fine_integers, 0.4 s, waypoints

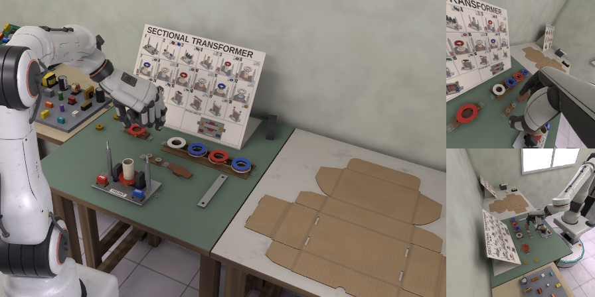R 563 14 128, 16 1 -99, 23 -97 3, 42, tips 22 22 177, 22 110 178, 8 61 105, -14 57 94, -30 56 85. Base. Camera -479 -549 899, 77 24 -58, 33 -94 5
56269,1395,12817,31011,3719,2471,4231,2153,2226,17672,2162,11024,17843,837,6149,10543,-1398,5701,9388,-3042,5552,8502,0,0,0

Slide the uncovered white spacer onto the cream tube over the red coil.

59237,-301,10921,30569,-3157,3232,4262,2148,2226,17719,2159,11033,17844,833,6160,10495,-1406,5696,9371,-2954,5528,8469,-4,-14,0
